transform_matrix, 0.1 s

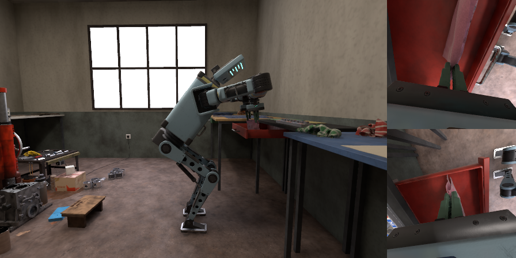R 448 -116 825, 15 -1 -99, -99 1 -15, 3. L 447 92 827, 14 -1 -99, -99 1 -14, 7. Base. Camera 24 -1476 921, -2 99 -11, 100 2 0
right matrix: -0.016 -0.988 0.152 0.448 -1.000 0.014 -0.011 -0.116 0.009 -0.152 -0.988 0.825; gripper: 0.003
left matrix: -0.007 -0.990 0.142 0.447 -1.000 0.005 -0.011 0.092 0.010 -0.142 -0.990 0.827; gripper: 0.007
base: 0.000 0.000 0.000

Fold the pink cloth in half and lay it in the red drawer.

right matrix: -0.015 -0.995 0.100 0.437 -1.000 0.014 -0.012 -0.115 0.011 -0.100 -0.995 0.842; gripper: 0.000
left matrix: -0.006 -0.996 0.090 0.435 -1.000 0.005 -0.011 0.092 0.011 -0.090 -0.996 0.843; gripper: 0.006
